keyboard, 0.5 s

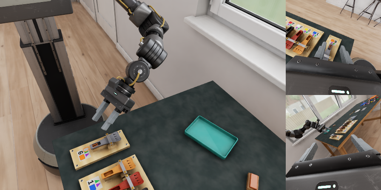R -567 478 442, 98 7 -21, -22 27 -94, 110. L -134 557 444, -57 58 -58, -67 6 74, 45. Camera 1480, 1 70 72, 100 -1 0

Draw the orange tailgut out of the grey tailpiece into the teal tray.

L> a31 f38 s32 i6 e8 l3 x3
